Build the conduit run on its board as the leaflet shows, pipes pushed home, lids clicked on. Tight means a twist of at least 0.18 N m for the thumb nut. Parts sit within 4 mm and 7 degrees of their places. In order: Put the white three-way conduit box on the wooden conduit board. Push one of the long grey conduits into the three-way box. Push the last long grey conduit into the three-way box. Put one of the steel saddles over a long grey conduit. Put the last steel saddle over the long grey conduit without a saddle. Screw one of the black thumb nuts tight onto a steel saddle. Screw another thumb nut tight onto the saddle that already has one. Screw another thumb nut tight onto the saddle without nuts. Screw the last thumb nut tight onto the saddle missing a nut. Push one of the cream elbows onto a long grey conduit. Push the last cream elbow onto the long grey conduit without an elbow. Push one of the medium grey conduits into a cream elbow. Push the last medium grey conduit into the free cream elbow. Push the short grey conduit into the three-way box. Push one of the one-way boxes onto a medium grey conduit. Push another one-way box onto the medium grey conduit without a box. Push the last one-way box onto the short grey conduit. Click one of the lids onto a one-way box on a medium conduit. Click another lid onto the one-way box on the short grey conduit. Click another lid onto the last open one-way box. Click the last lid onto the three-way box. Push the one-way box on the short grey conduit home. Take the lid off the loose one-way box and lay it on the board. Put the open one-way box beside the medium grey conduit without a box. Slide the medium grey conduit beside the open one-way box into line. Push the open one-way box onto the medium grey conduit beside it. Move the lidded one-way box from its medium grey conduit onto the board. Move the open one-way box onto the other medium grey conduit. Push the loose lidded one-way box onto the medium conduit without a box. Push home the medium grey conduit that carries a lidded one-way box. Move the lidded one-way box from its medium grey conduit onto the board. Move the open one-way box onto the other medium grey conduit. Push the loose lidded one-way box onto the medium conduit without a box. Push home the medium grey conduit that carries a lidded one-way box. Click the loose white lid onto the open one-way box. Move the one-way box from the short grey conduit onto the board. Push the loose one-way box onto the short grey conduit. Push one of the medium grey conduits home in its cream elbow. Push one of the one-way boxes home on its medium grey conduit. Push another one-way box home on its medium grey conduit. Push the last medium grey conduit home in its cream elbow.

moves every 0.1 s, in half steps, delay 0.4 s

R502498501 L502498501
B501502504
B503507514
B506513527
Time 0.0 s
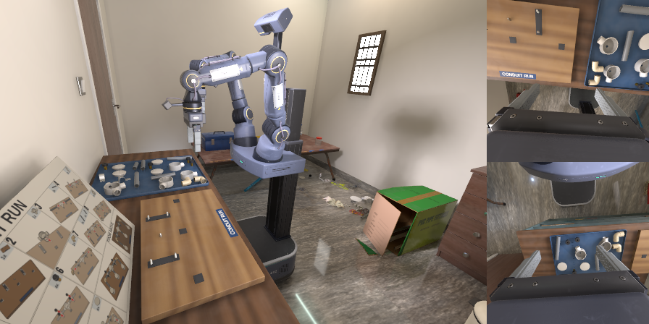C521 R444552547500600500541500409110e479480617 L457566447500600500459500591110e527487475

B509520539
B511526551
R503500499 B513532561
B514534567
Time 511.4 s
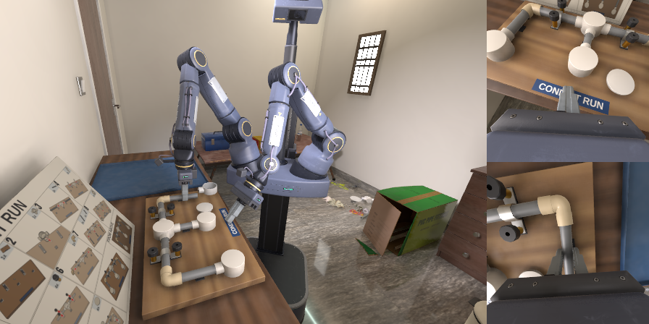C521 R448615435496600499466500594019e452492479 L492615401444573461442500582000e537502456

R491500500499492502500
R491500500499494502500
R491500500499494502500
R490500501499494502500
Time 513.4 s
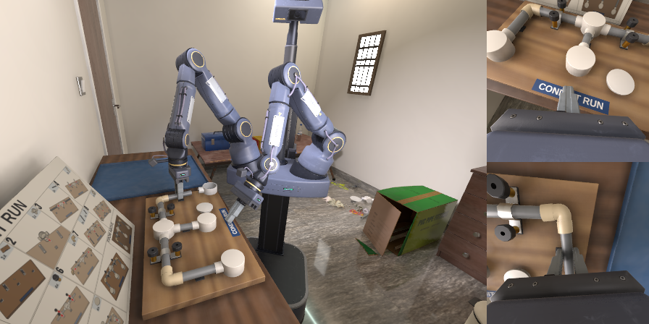C521 R442615437497600498448500585019e449493483 L492615401444573461442500582000e537502456

R498500487498510504500
R501500489497510501500
R505500491497510501500
R507500492498510504500
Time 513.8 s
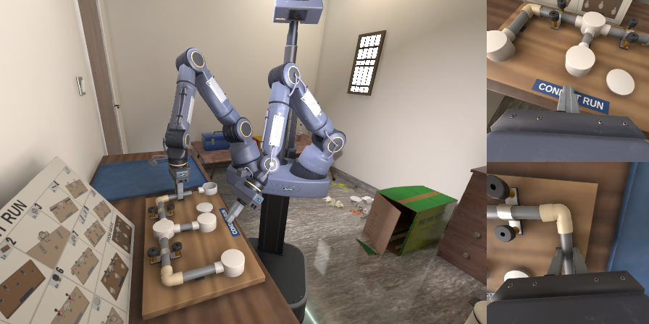C521 R442615437496600499450499587019e449492482 L492615401444573461442500582000e537502456

R511500492499510502500
R515500494497508501500
R514500496499506502500
R511500497500506500500
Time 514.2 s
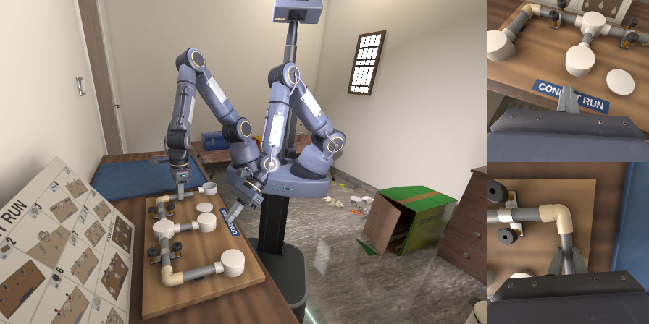C521 R443615436496600499457499590019e450492481 L492615401444573461442500582000e537502456

R508500498
R507500499
hold
hold
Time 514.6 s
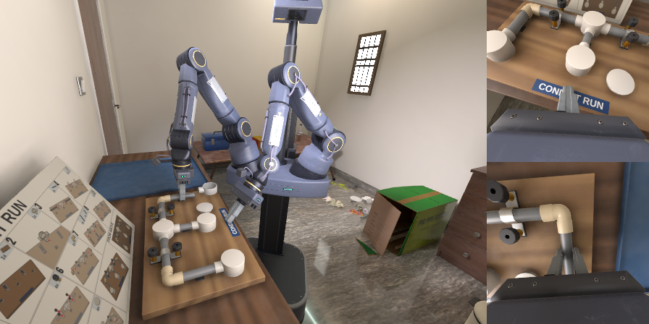C521 R445615435495600498462500593019e451492480 L492615401444573461442500582000e537502456

R501500498
R498502499500500500510
R498502499500500500507
hold
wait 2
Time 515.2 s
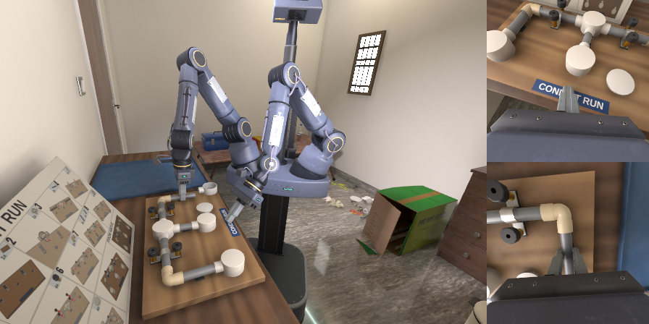C521 R446615435495600498463500593019e451492480 L492615401444573461442500582000e537502456

hold
R501494498
R501468498
R506442501500500500540
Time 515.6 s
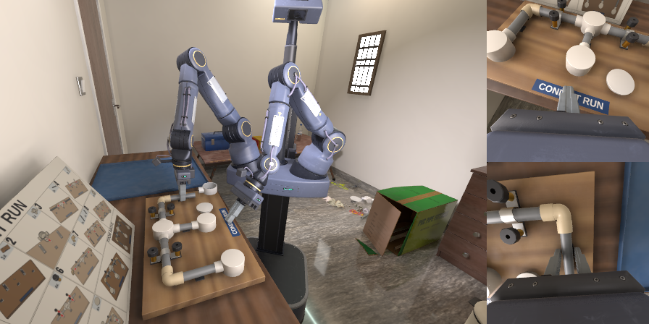C521 R446615435495600498463500593026e451492480 L492615401444573461442500582000e537502456

R524428515501502498540
R545430531502500496540
R564446546502500496540
R579462559503500495540
